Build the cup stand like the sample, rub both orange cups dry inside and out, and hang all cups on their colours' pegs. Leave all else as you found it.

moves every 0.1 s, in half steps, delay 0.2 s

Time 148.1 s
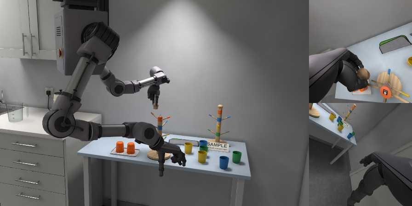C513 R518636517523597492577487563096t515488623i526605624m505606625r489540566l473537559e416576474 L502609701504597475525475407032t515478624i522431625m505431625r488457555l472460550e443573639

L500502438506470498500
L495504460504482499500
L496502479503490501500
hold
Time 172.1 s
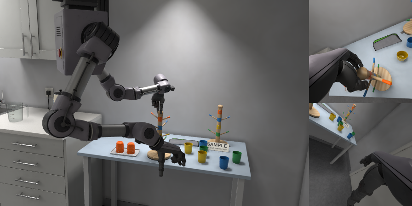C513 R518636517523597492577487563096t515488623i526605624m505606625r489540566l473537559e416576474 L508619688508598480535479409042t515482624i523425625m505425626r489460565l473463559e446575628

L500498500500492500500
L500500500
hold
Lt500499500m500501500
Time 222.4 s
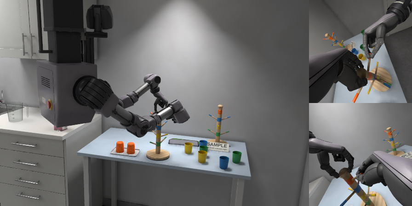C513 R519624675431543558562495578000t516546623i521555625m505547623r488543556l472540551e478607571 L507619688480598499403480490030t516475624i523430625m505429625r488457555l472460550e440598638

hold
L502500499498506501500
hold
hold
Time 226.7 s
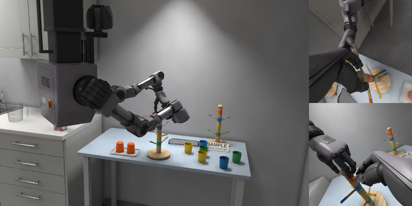C513 R518624675431543558562495578000t516545623i521556626m505547623r488543556l472540551e478607571 L506619687485598515430479568049t515485625i523422625m505421625r489459564l473462558e442583646

L501490502500494500500
L501482502500484500500
L501478502500476500500
L501476502500464500500
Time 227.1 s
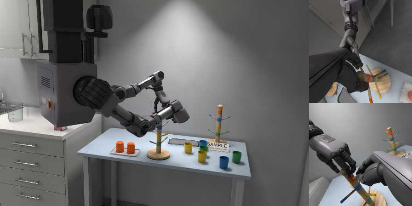C513 R518624675431543558562495578000t516545623i521556626m505547623r488543556l472540551e478607571 L506618687485598514428479566048t515485625i523422625m505422625r489460566l473462559e442583646

L501476502500454500500
L501482502500446500500
L501486502500442500500
L501490502500440500500
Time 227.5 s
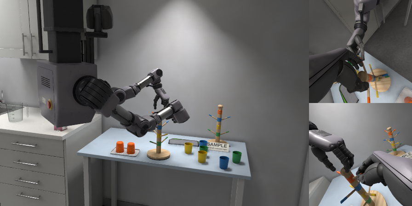C513 R518624675431543558562495578000t516545623i521556626m505547623r488543556l472540551e478607571 L507613687481598509412479543048t515485625i523422625m505422625r489460566l473462559e442588644

L501490502500436500500
L502492503500436500500
L501496504500440500500
L499498503500444500500
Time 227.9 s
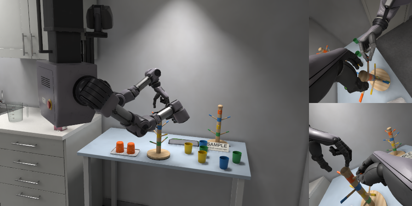C513 R518624675431543558562495578000t516545623i521556626m505547623r488543556l472540551e478607571 L507611687479598500402479501048t515485625i523422625m505422625r489460566l473462559e441593640

L501500502500450500500
L501500502501464502500
L501498502501478502500
L500498500500488500500
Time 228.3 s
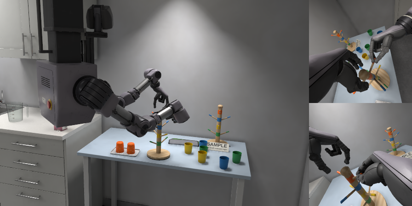C513 R518624675431543558562495578000t516545623i521556626m505547623r488543556l472540551e478607571 L507611688481598492410479463048t515485625i523422625m505422625r489460566l473462559e442595636

hold
L500500500
hold
hold
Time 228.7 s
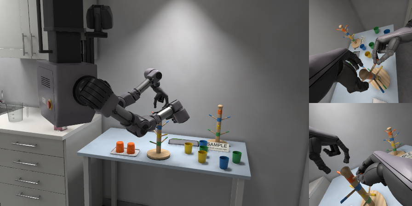C513 R518624675431543558562495578000t516545623i521556626m505547623r488543556l472540551e478607571 L507610687481598491412479458048t515485625i523422625m505422625r489460566l473462559e442596635

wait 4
L503500501
hold
hold
hold
Rt501515494i499488496m500495498 L499500503500486500500
Rt502520491i499486495m500493496 L501500504500472500500
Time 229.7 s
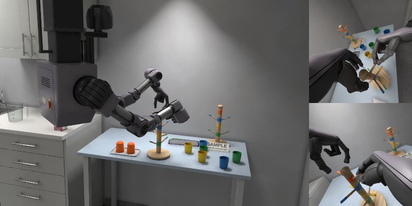C513 R518624675431543558562495578000t516545623i521556626m505547623r488543556l472540551e478607571 L507610687481598491412479458048t515485625i523422625m505422625r489460566l473462559e443595635

Rt502520490i499486494 L502502506500460500500
Rt502521490i499485494m500492496 L503502508500452500500
L504504509500446500500
L504504509501444502500
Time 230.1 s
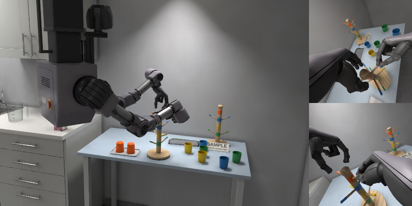C513 R518624675431543558562495578000t517546623i521555626m505547623r488543556l472540551e478607571 L507611688484598486426479436048t515485625i523422625m505422625r489460566l473462559e443595633

L503506508501442502500
L502506506500442500500
L500510507502446499500
L500514507500448500500
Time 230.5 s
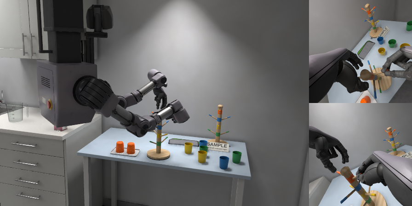C513 R518624675431543558562495578000t517546623i521555626m505547624r488543556l472540551e478607571 L508612690491598481458479412048t515485625i523422625m505422625r489460566l473462559e445594631

L499520503500456500500
L498522501500466500500
L499524498501480502500
L499520498501490502500
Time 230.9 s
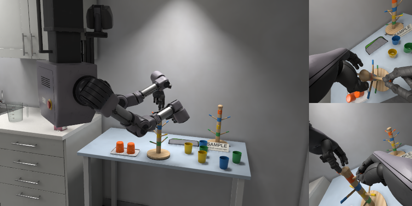C513 R518624675431543558562495578000t516546623i521555626m505547624r488543556l472540551e478607571 L508616691498598479488479403048t515485625i523422625m505422625r489460566l473462559e446593630

L501516497500496500500
L501510497
L502504499
hold
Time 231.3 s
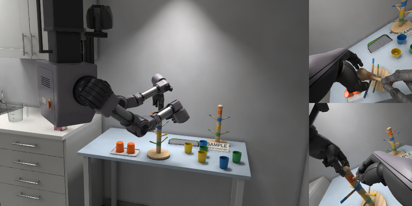C513 R518624675431543558562495578000t516546623i521555626m505547624r488543556l472540551e478607571 L508619690498598479493479402048t515485625i523422625m505422625r489460566l473462559e446594629

hold
Lt500498500i500501500m500501500
Lt500495500i500505500m500505500
Lt500495500
Lt500495500m500505500
Lt500495499i500504500m500505500
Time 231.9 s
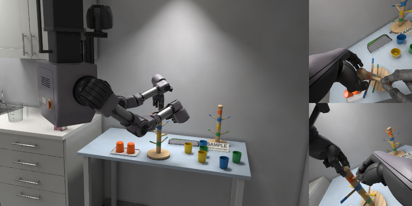C513 R518624675431543558562495578000t516546623i521555626m505547624r488543556l472540551e478607571 L508619690498598479492479403041t515481625i523425625m505425625r489460566l473462559e446594629

Lt500496500i500504500m500500501
L500500500t500496500m500499500
Lt500501500i500504500
Lt501494499i500502500m500505499
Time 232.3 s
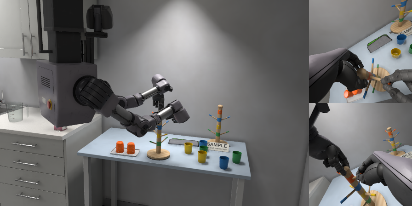C513 R518624675431543558562495578000t516546623i521555626m505547624r488543556l472540551e478607571 L508619690498598479492479402035t515478624i523429625m505426625r489460566l473462559e446594629

Lt501483495i499508498m500511497r500500498l500500498
Lt503472491i499513497m500515495r500500497
Lt502475492i499512497l500500497
Lt502477493m500513496r500500497
Lr500500497l500500498
Ll500500498
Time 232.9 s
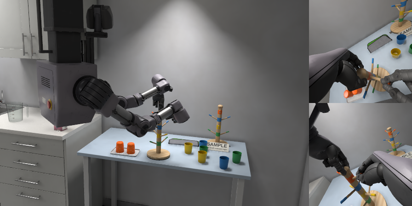C513 R518624675431543558562495578000t516546623i521555626m505547624r488543556l472540551e478607571 L508619690498598479492479403031t515475624i523430625m505428625r489460563l473462557e446594629

Lr500500497l500500498
hold
Lr500499497l500499498
L500500500500502500500
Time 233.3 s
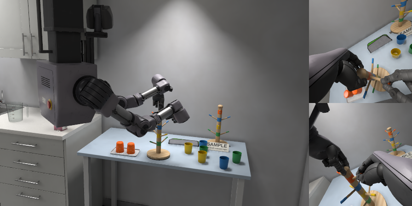C513 R518624675431543558562495578000t516546623i521555626m505547624r488543556l472540551e478607571 L508619690498598479492479403031t515475624i523430625m505428625r489460560l473462554e446594629

L500500500500512500500
L500502500500522500500r500499498l500499498
L502502499500528500500t502475493i499513497m500514496
L502500499500530500500t501472490i499514496m500515495r500499499
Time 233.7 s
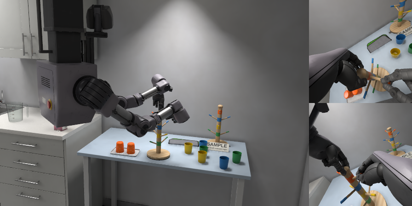C513 R518624675431543558562495578000t516546623i521555626m505547624r488543556l472540551e478607571 L508619690497598479487479403030t516475624i523430625m505429625r488459557l473461553e446595629

Rt502523489i499484494m500492495 L502502499500530500500t500469488i499516495m500516494r500499500l500499499
Rt503526487i499483493m500490494 L502502499500528500500t499468488i499517495m500517494
Rt503529484i498481491m500489493 L500502500500522500500m500517493
Rt504531483i498481491m500488493 L500502500500516500500t498469488
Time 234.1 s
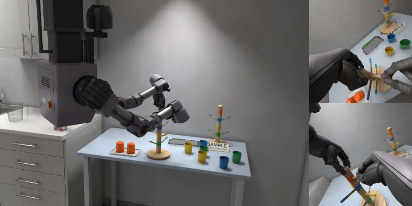C513 R518624675431543558562495578000t516545623i521555626m505546623r488543556l472540551e478607571 L508619690493598480468479408029t519474624i522431625m505429625r488457556l472460551e445596630

Ri498480491 L500502500500512500500
R500500500500500500500m500489493 L500500500500496500500
Lt496469488
hold
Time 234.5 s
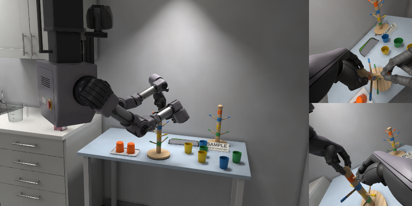C513 R518624675431543558562495578000t516545623i521554626m505545623r488543556l472540551e478607571 L508619690491598481460479411028t519473624i522431625m505429625r488457556l472460551e444596630

hold
hold
L497500499500494500500t497481494i499510497m500511496
L497502499500488500500t499497500i500502500m500502500
L497502499500490500500t500501500i500499500m500499500
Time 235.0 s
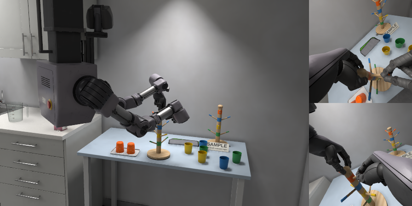C513 R518624675431543558562495578000t516546623i521554626m505545623r488543556l472540551e478607571 L508619690492598481464479409029t518473624i522431625m505429625r488457556l472460551e445596630

Lt501501500
hold
Rt502524488i499484493m500492495r500500499 Lt500501500i500499500m500500499
Rt502521490i499485494m500493496 Lt500504500i500497500m500497500
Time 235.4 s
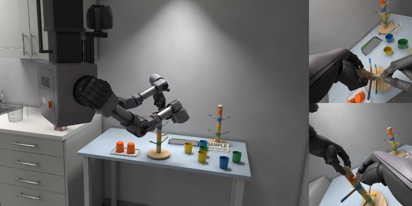C513 R518624675431543558562495578000t516546623i521554626m505545623r488543556l472540551e478607571 L508619690493598480469479407033t518475624i523428625m505426625r488457556l472460551e445596630

Lt498511500i501492500m500492500r500502504l500501504
Lt497511500i501491500m500492500r500501505l501502505
Lt497506500i501495500m500496500r500501505l501502506
Rm500493496r500500501 Li500499500m500501500r500501506l500501505
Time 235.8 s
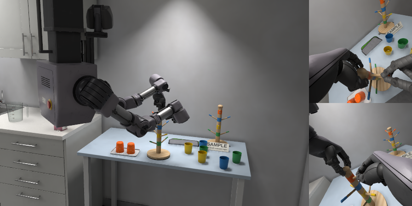C513 R518624675431543558562495578000t516546623i521555626m505545623r488543555l472540551e478607571 L508619690493598480469479407044t518482624i523423625m505422625r488458558l472461552e445596630

Rt501511495i500494497m500501499r500499503l500499502 Lt499503500i500498500m500498500
Rt499491500i501507499m500516502r500499505l501498505 Lt500506500i501494500m500494500r500501504l500500503
Rt499480501i501514500m500521503r500497508l500499506 Lt500506500m500494500
Rt499479501i502516499m500526502r500498508l500499505 Li500497500m500497500
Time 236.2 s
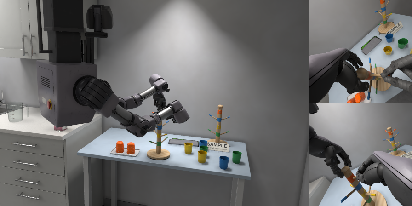C513 R518624675431543558562495578000t516546623i521556626m505547623r488543557l472540552e478607571 L508619690493598480469479407053t515487624i524419625m505419625r489460565l473462558e445596630

Rt499481501i501514499m500523502l500499504 Lt500502500i500499500
Ri501509498m500519500
Rm500514501r500500501l500499502
Ri500500499m500510501
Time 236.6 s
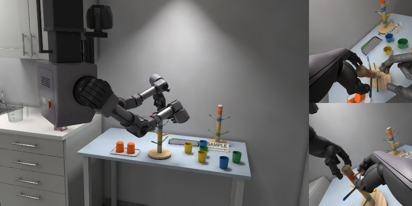C513 R518624675431543558562495578033t515525624i523575625m505570624r489540565l473538558e478607571 L508619690493598480469479407062t515492624i524414625m505414625r489460566l473462560e445596630

Ri500498500
Ri500497500m500502501
Ri500497501m500499501 Li500502500
Ri500497501m500497501
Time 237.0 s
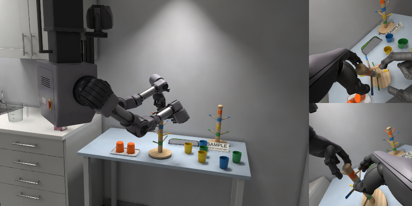C513 R518624675431543558562495578042t515522624i523576624m505581625r489540566l473537560e478607571 L508619690493598480469479407064t515492624i524413625m505414625r489460566l473462560e445596630

Rm500496501 Li500503500
Rm500495501
Ri500499500m500495500
hold
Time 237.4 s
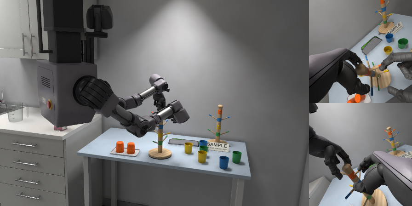C513 R518624675431543558562495578038t515522624i523573625m505577626r489540566l473537560e478607571 L508619690493598480469479407063t515492624i524414625m505414625r489460566l473462560e445596630

Rm500496499 Li500502501
R500498500 L498494501
R505494497m500496500 L497472502502500499500
R512492492 L489450502503502498500i500501500
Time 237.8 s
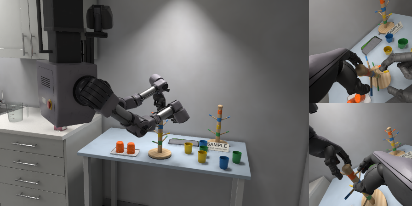C513 R518624675431543558562495578036t515522624i523571625m505574626r489540566l473537560e478607571 L508619690493598480469479407063t515492624i524415626m505414625r489460566l473462560e445596630

R517486489i500502501 L474444500506504498500
R521482484m500498499 L456454495508506497500
R521484481i500501500 L436482489508510497500i500499499
R520490480m500501500 L422514486506512498500
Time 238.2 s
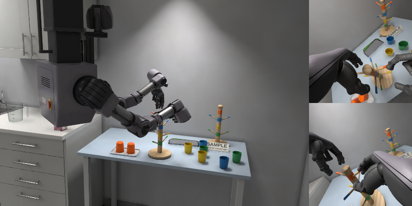C513 R521622673431543558562495578035t515522624i523573626m505570626r489540566l473537560e480607570 L503609690494599484466483407062t515492624i524416626m505414625r489460566l473462560e444597629

R520490482m500502500 L416552485503514501500
R517490486 L416578488498516501500i500499500
R512494490 L422596491494518502500
R507498493i500499500 L430600495494520502500
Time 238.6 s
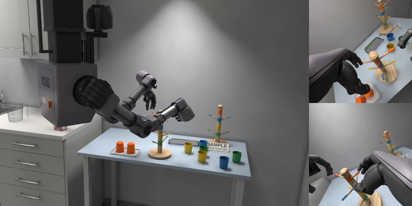C513 R525619669431543558562495578035t515522624i523573625m505572625r489540566l473537560e483607568 L486617687494599488457486411063t515492624i524415625m505414625r489460566l473462560e434614624

L438604500494520502500
R502500499 L441606505495520503500
R500500500 L443610511495522503500
L449604517496520501500
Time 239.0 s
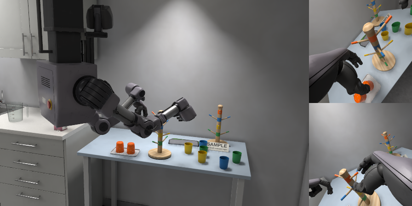C513 R527619668431543558562495578035t515522624i523572625m505572625r489540566l473537560e483607568 L471642687490598485443482420063t515492624i524414625m505414625r489460566l473462560e417628623

L458590523496516498500
L466574525497514499500
L475554521499510498500
L484534515499506498500
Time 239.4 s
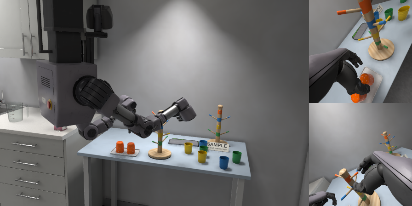C513 R526619668431543558562495578035t515522624i523572625m505572625r489540566l473537560e483607568 L463658691488598483435480427063t515492624i524414625m505414625r489460566l473462560e401635627

L493516507
hold
hold
hold
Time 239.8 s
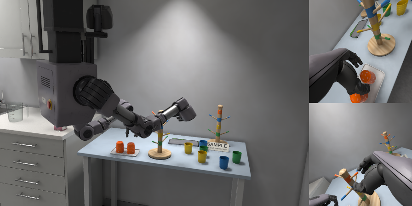C513 R527619668431543558562495578035t515522624i523572625m505572625r489540566l473537560e483607568 L461663693489598483432480429063t515492624i524414625m505414625r489460566l473462560e397635628

hold
R500494500 L500494500
R500484500e500486500 L500484500e502484499
R500472500e500470500 L501472502e500470500
R500462500e500458500 L501462502e500458500
R500456500e500458500 L500456500e500456500
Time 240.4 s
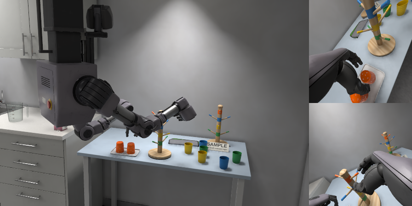C513 R526616668431543558562495578035t515522624i523572625m505572625r489540566l473537560e483604568 L461659693489598483433480429063t515492624i524414625m505414625r489460566l473462560e397632628

R500448500e500456500 L499448498e503456501
R500446500e501456502 L500446500e503456501
R500454500e500458500 L501454502e501458502
R500458500e500458500 L500458500e500458500
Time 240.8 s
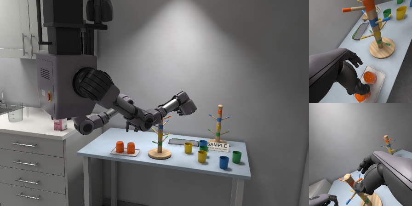C513 R526607668431543558562495578035t515522624i523572625m505572625r489540566l473537560e483595568 L461650693489598483433480429063t515492624i524414625m505414625r489460566l473462560e398623629

R500458500e500458500 L500458500e500458500
R500458500e500458500 L500460500e500458500
R500458500e500458500 L500458500e500458500
R500460500e500458500 L500460500e499458498
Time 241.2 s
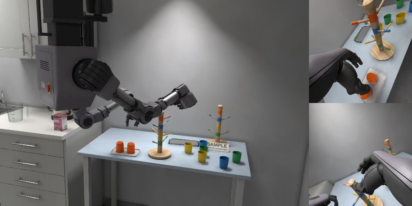C513 R527597668431543558562495578035t515522624i523572625m505572625r489540566l473537560e483586568 L461641693489598483433480429063t515492624i524414625m505414625r489460566l473462560e398615629

R500462500e500458500 L500460500e499458498
R500458500e500458500 L500458500e499456498
R500456500e500456500 L500456500e500456500
R500458500e500458500 L500458500e500458500
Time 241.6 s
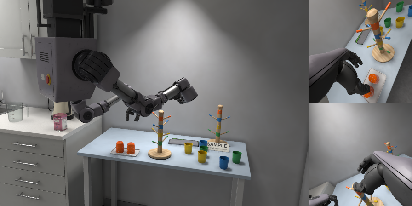C513 R526589668431543558562495578035t515522624i523572625m505572625r489540566l473537560e483577568 L461632693489598483433480429063t515492624i524414625m505414625r489460566l473462560e398606629

R500458500e500458500 L500458500e500458500
R500458500e500458500 L500460500e500458500
R500458500e500458500 L500458500e500458500
R500458500e500458500 L500458500e500458500
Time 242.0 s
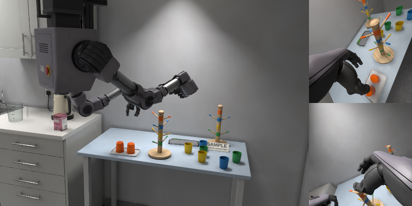C513 R526580668431543558562495578035t515522624i523572625m505572625r489540566l473537560e483569568 L461624693489598483433480429063t515492624i524414625m505414625r489460566l473462560e398597629

R500458500e500458500 L500458500e500458500
R500460500e500458500 L500460500e500458500
R500464500e500458500 L500464500e499458498
R500474500e499462498 L500474500e498462497
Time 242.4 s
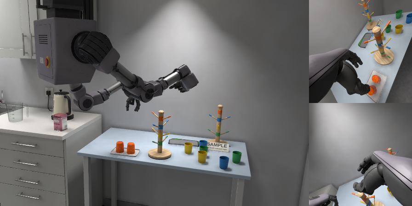C513 R527571668431543558562495578035t515522624i523572625m505572625r489540566l473537560e483560568 L461615693489598483433480429063t515492624i524414625m505414625r489460566l473462560e398588629

R500486500e499476498 L500486500e498476497
hold
hold
R500498500
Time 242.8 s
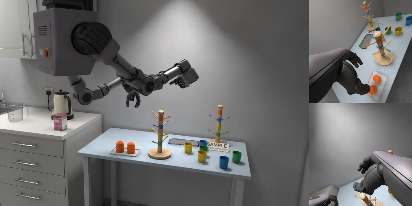C513 R527567668431543558562495578035t515522624i523572625m505572625r489540566l473537560e483554568 L461610693489598483433480429063t515492624i524414625m505414625r489460566l473462560e397583628

L500496500
hold
B503499503
B513495514
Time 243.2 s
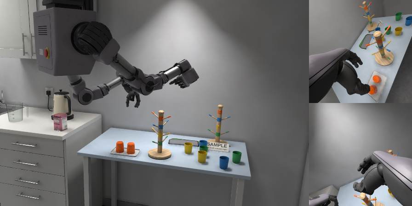C513 R527567668431543558562495578035t515522624i523572625m505572625r489540566l473537560e483554568 L461610693489598483433480429063t515492624i524414625m505414625r489460566l473462560e397583628

B527489530
B541484545
B551481555
B555480558
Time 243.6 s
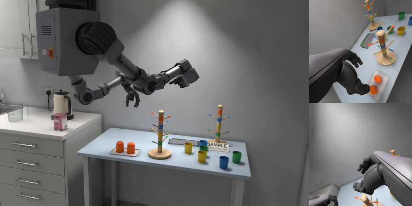C513 R527567677428543554558495582035t515522624i523572625m505572625r489540566l473537560e492554577 L460610698490598482437480425063t515492624i524414625m505414625r489460566l473462560e401583631

B553481557
B546484550
B533488536
B518493520
